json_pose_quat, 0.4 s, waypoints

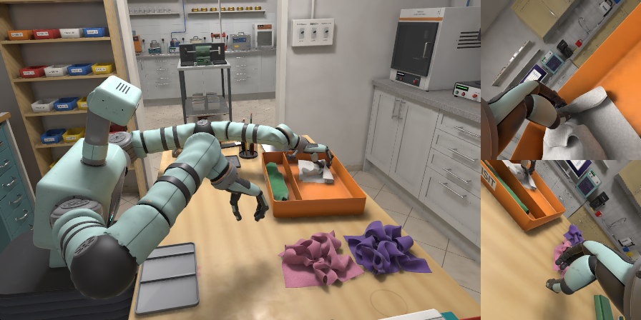R 520 -241 1012, 0 0 -100, 100 0 0, 30, tips 13 18 105, 18 60 106, 4 60 106. L 860 109 947, 44 -4 -90, -89 9 -44, 1, tips 13 -33 103, 18 -45 105, 3 -47 104. Base. Camera 430 -868 1448, 11 90 -41, 99 -13 -3
{"right": {"position": [0.520, -0.241, 1.012], "rotation": [0.000, 0.708, 0.706, -0.002], "gripper": 0.030, "thumb": [0.013, 0.018, 0.105], "index": [0.018, 0.060, 0.106], "middle": [0.004, 0.060, 0.106]}, "left": {"position": [0.860, 0.109, 0.947], "rotation": [0.153, -0.654, 0.722, -0.165], "gripper": 0.001, "thumb": [0.013, -0.033, 0.103], "index": [0.018, -0.045, 0.105], "middle": [0.003, -0.047, 0.104]}, "base": [0.000, 0.000, 0.000]}

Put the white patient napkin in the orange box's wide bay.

{"right": {"index": [0.018, 0.061, 0.105]}, "left": {"position": [0.861, 0.106, 0.942], "gripper": 0.000, "thumb": [0.014, -0.038, 0.101], "index": [0.017, -0.040, 0.102], "middle": [0.003, -0.045, 0.103]}}
